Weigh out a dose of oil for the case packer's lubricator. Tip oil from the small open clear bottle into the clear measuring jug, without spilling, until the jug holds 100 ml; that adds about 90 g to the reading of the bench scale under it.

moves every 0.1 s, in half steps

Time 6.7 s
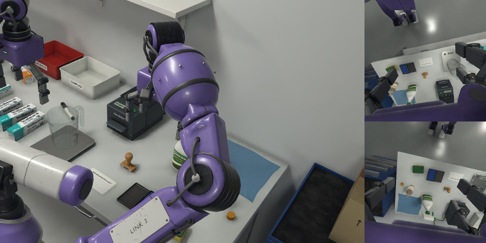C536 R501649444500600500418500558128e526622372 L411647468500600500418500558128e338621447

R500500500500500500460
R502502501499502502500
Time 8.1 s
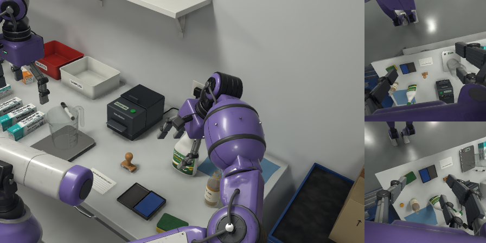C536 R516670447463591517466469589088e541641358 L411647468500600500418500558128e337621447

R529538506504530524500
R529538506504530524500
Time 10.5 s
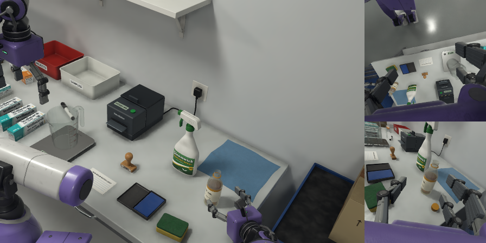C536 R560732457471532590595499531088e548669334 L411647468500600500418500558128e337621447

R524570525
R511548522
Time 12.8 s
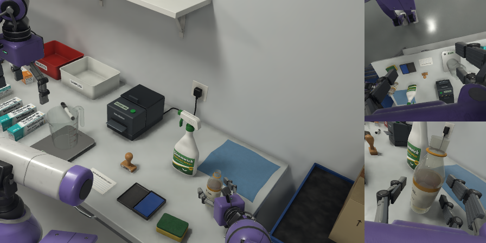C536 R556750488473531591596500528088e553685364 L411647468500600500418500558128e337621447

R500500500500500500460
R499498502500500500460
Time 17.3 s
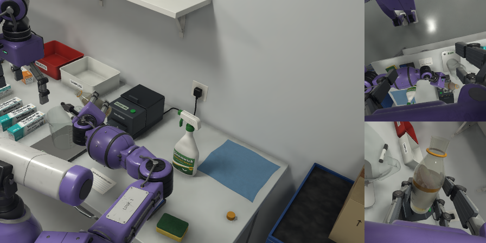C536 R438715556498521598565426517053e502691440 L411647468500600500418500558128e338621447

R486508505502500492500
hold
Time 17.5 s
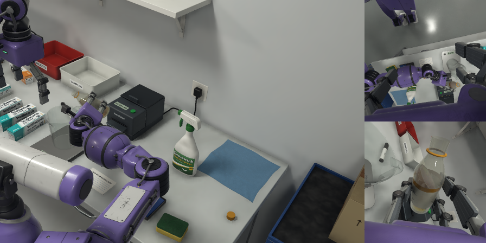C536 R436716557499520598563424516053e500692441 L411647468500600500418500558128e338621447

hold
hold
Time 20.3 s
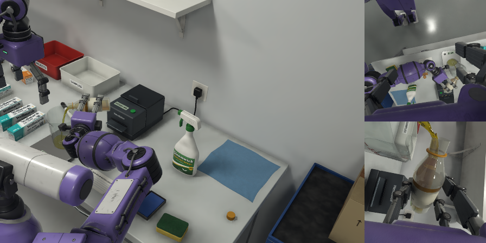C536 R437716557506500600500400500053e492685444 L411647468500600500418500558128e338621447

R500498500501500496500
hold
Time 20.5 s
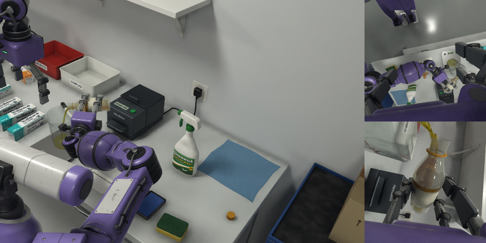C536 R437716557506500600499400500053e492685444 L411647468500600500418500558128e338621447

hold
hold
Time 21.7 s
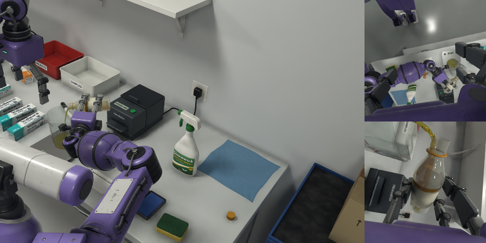C536 R437716557506500600499400500053e492685444 L411647468500600500418500558128e338621447

hold
hold
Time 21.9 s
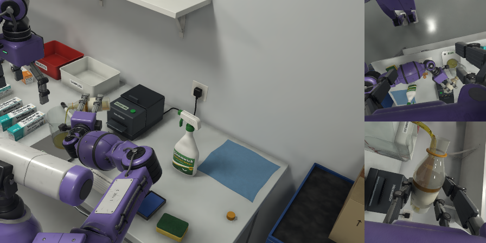C536 R437716557506500600499400500053e492685444 L411647468500600500418500558128e338621447

hold
hold
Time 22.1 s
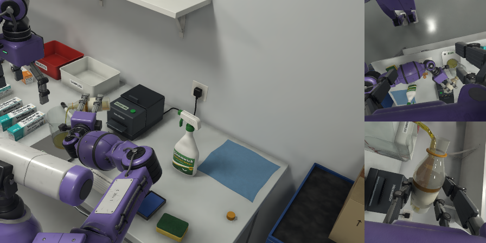C536 R437716557506500600499400500053e492685444 L411647468500600500418500558128e338621447

hold
hold
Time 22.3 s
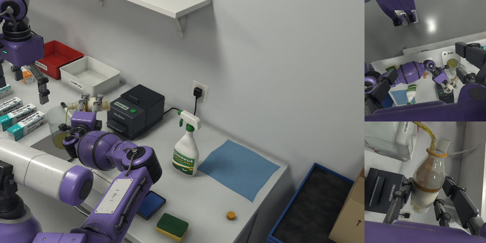C536 R437716557506500600499400500053e492685444 L411647468500600500418500558128e338621447

hold
hold
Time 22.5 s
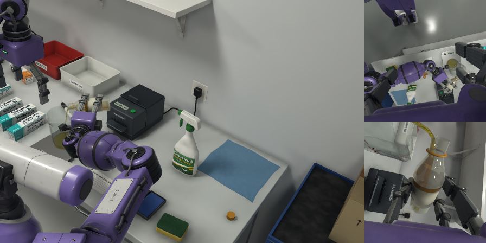C536 R437716557506500600499400500053e492685444 L411647468500600500418500558128e338621447

hold
hold
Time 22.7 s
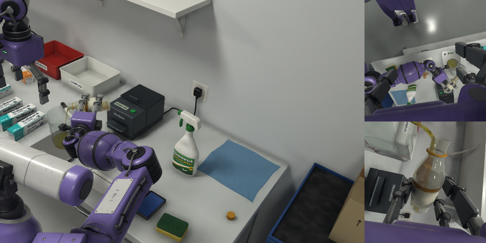C536 R437716557506500600499400500053e492685444 L411647468500600500418500558128e338621447

hold
hold
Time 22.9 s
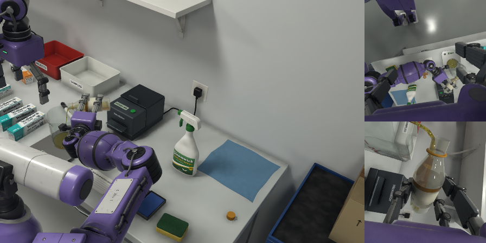C536 R437716557506500600499400500053e492685444 L411647468500600500418500558128e338621447

hold
hold
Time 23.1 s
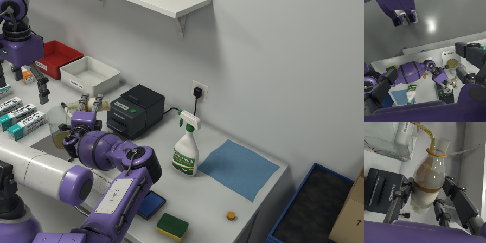C536 R437716557506500600499400500053e492685444 L411647468500600500418500558128e338621447

hold
hold
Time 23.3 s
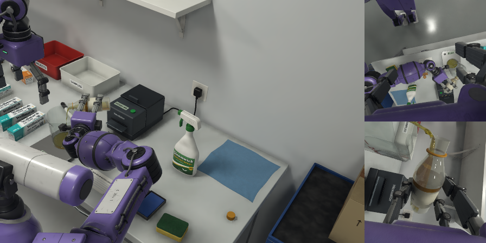C536 R437716557506500600499400500053e492685444 L411647468500600500418500558128e338621447

hold
hold
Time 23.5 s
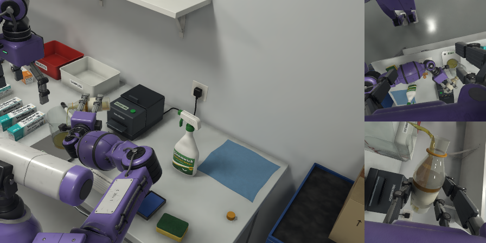C536 R437716557506500600499400500053e492685444 L411647468500600500418500558128e338621447

hold
hold
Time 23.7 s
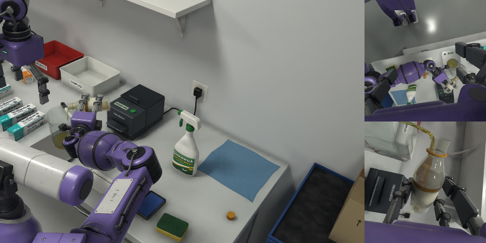C536 R437716557506500600499400500053e492685444 L411647468500600500418500558128e338621447

hold
hold
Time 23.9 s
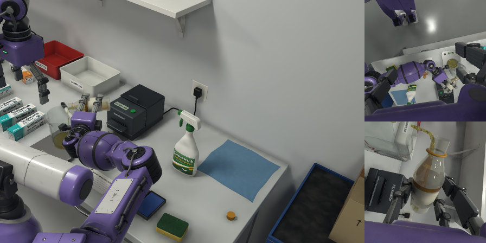C536 R437716557506500600499400500053e492685444 L411647468500600500418500558128e338621447

hold
hold
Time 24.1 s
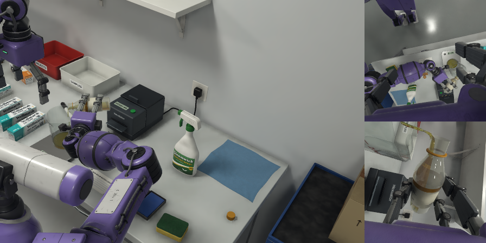C536 R437716557506500600499400500053e492685444 L411647468500600500418500558128e338621447

hold
hold
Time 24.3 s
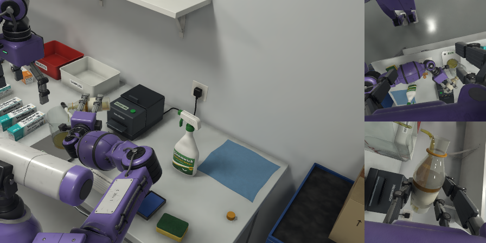C536 R437716557506500600499400500053e492685444 L411647468500600500418500558128e338621447

hold
hold
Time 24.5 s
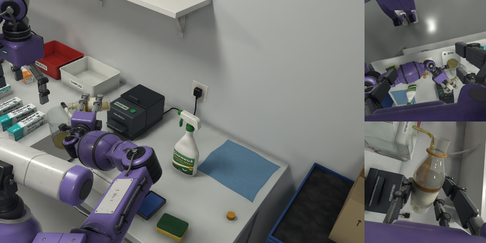C536 R437716557506500600499400500053e492685444 L411647468500600500418500558128e338621447

R500504500497500512500
R502508501493500525500
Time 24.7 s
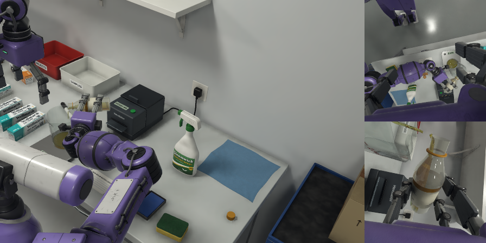C536 R437716557506501600502400501053e492686444 L411647468500600500418500558128e338621447

R502510499491500533500
R499508498491500533500
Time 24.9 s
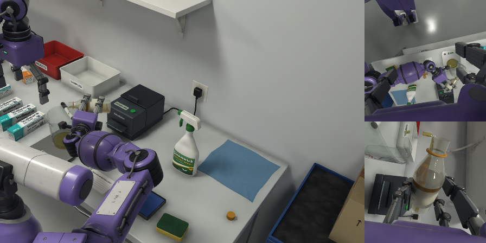C536 R437718557506505600515401504053e494687443 L411647468500600500418500558128e337621447

R496510499491500533500
R494510498491500533500
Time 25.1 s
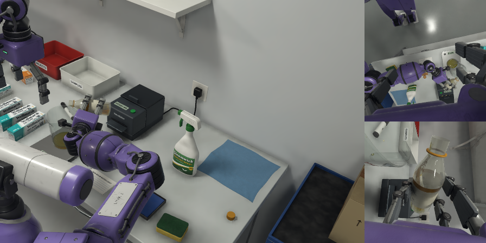C536 R437719557505509599527404507053e495689443 L411647468500600500418500558128e337621447

R496510499491500533500
R496508499491500533500
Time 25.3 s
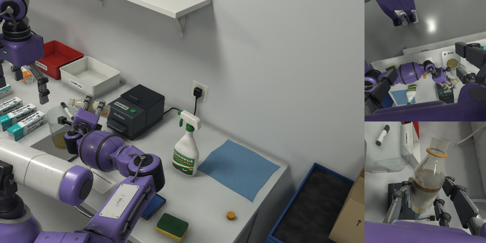C536 R436720557504513599540409511053e496691442 L411647468500600500418500558128e337621447

R498492499493500533500
R502478499492500531500
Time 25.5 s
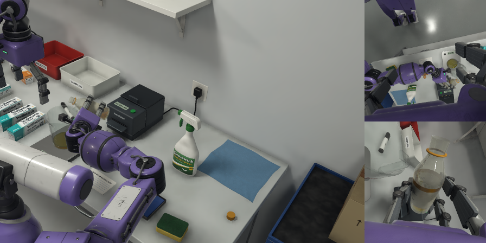C536 R436719557502516599551415513053e497693442 L411647468500600500418500558128e338621447

R502478501494498523500
R500484500496498515500
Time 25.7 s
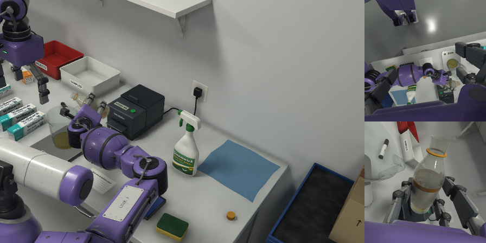C536 R436717557499519598559421516053e499692441 L411647468500600500418500558128e337621447

R500492500498500508500
hold
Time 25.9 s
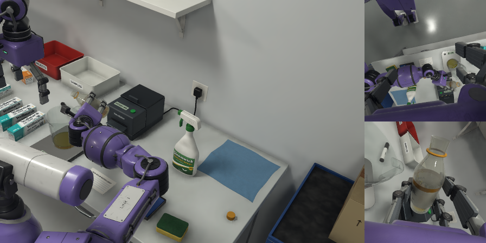C536 R436716557499520598562423517053e499691441 L411647468500600500418500558128e337621447

hold
hold
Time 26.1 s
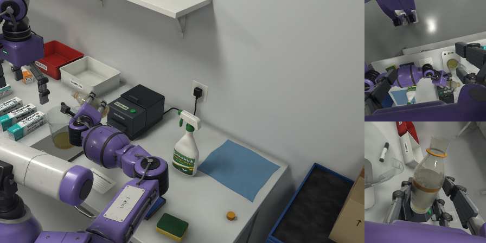C536 R436716557499520598562423517053e499691441 L411647468500600500418500558128e338621447

hold
hold
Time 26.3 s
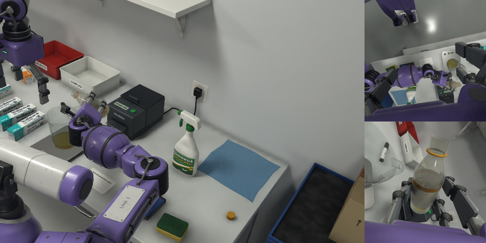C536 R436716557499520598562423516053e499691441 L411647468500600500418500558128e338621447

hold
hold
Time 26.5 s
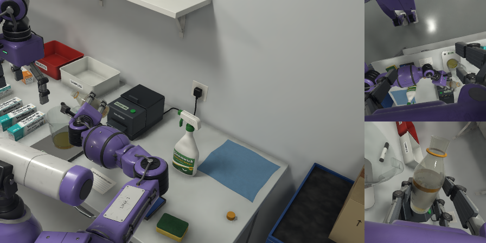C536 R436716557499520598562423516053e499691441 L411647468500600500418500558128e338621447

R507496498499500504500
R514492495498500506500
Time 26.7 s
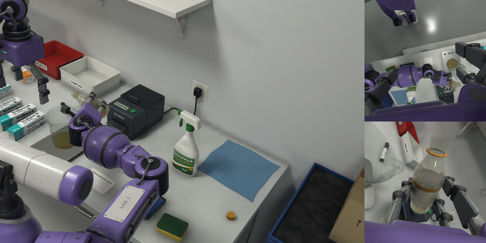C536 R437716557499520598563424517053e500691441 L411647468500600500418500558128e338621447

R526488488497500512500
R536486481495500517500
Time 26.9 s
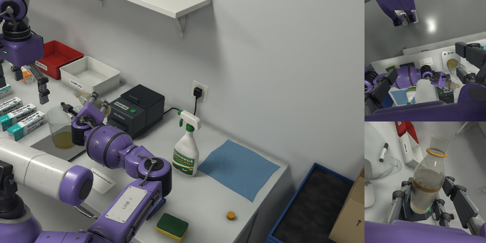C536 R438715556498521598565426517053e503691439 L411647468500600500418500558128e338621447

R551488470494500523500
R561494458493500527500e572514455
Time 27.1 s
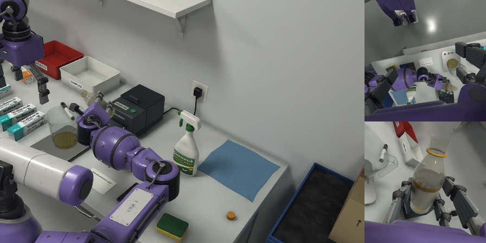C536 R445713552496523597572433519053e509691436 L411647468500600500418500558128e337621447

R569500450492500531500
R573504443491500535500
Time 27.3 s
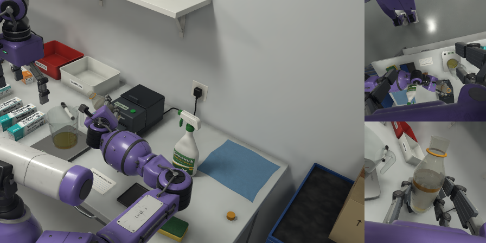C536 R452713547493526596579443521053e518693430 L411647468500600500418501558128e337621447

R572508441490498537500
R572512439490498537500
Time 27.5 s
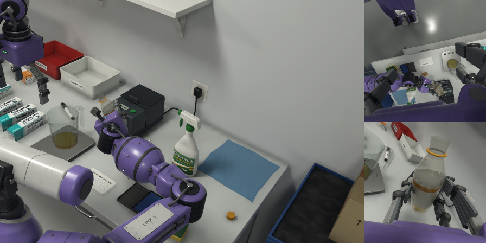C536 R458714542490527596585452522053e527695422 L411647468500600500418501558128e337621447

R574514439490500537500
R575514437490500537500
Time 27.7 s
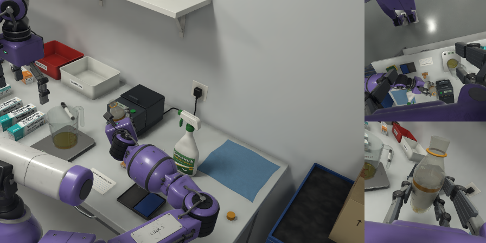C536 R468715533485530594592469524053e534696412 L411647468500600500418501558128e337621447

R579514436491498533500
R584514435492498529500
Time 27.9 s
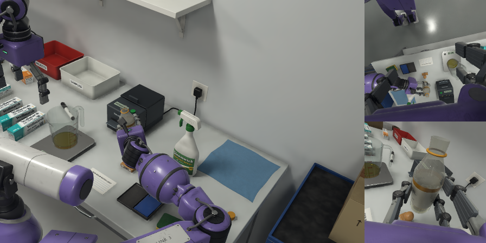C536 R477717526481530593595482526053e541697402 L411647468501600500418501558128e337621447

R589514437493498525500
R590514441494498521500
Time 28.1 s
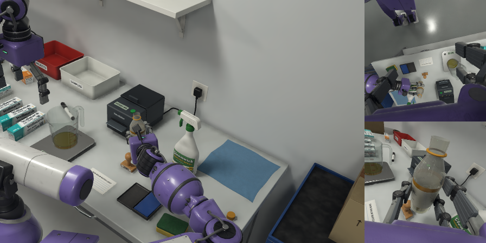C536 R486718518477530592596492526053e547696391 L411647468500600500418501558128e337621447

R594516444494498513500
R595516449496500507500
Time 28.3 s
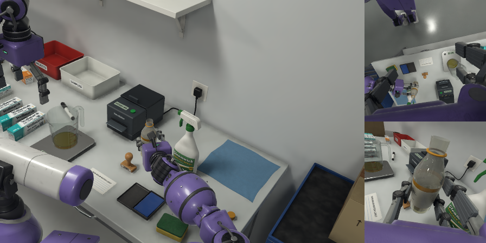C536 R494720514475531592596498527053e550692381 L411647468500600500418501558128e337621447

R598514452499500504500
R599514454
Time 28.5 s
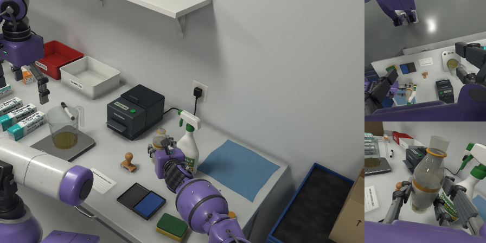C536 R507722506474531592596500527053e552688372 L411647468500600500418501558128e337621447

R600514459500498500500
R601516463
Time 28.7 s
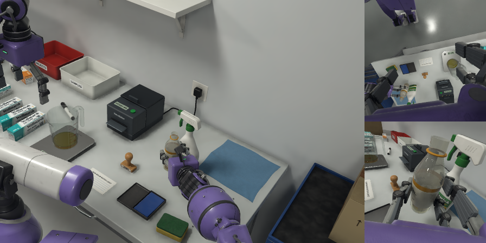C536 R518723502473530591596500528053e552682366 L411647468500600500418500558128e337621447

R602514465
R602514465e492446485
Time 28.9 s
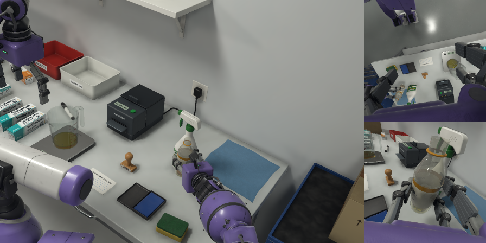C536 R527725498473530591596500528053e552675363 L411647468500600500418500558128e337621447

R601522465
R596532466
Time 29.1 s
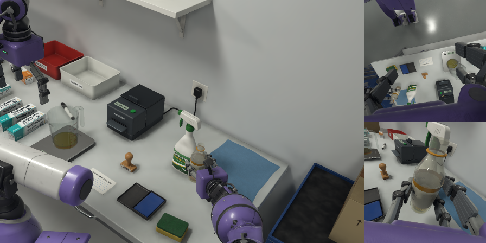C536 R541727493473530591596500528053e551671361 L411647468500600500418500558128e338621447

R580552472
R563568480498500499500
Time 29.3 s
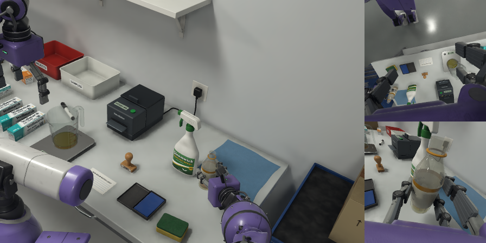C536 R550732490473531591596500529053e552673361 L411647468500600500418500558128e337621447

R538572489e504536518
R518564494e504536518
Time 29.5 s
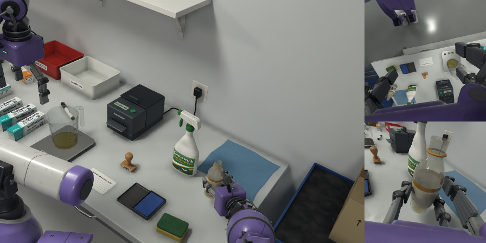C536 R555739488472531591596500529053e552677363 L411647468500600500418500558128e337621447

R505548497e503532511
R502534499e502522509
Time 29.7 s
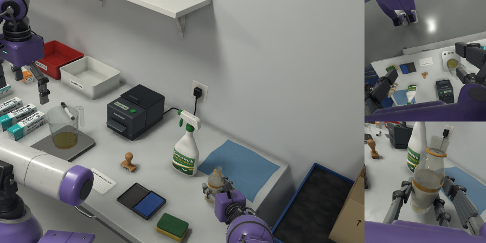C536 R556746488472531591596500529053e552681364 L411647468500600500418500558128e338621447

R502520501
R498516499
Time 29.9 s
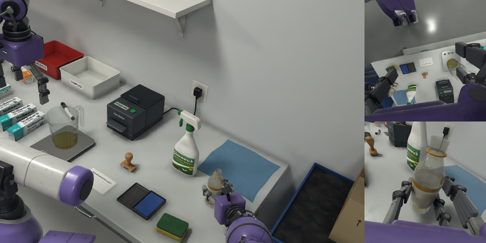C536 R556749488473531591596500529053e553682365 L411647468500600500418500558128e338621447

hold
hold
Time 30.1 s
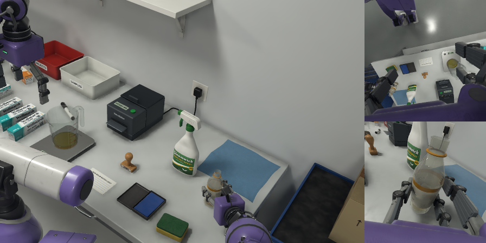C536 R556750488473531591596500528053e553683365 L411647468500600500418500558128e338621447

hold
R500500500500500500535
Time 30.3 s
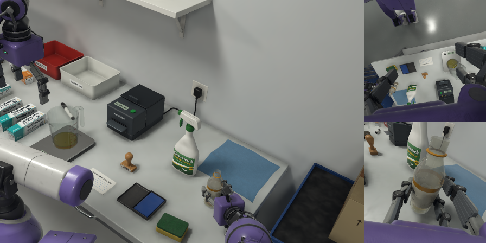C536 R556750488473531591596500528053e553683365 L411647468500600500418500558128e338621447

hold
hold
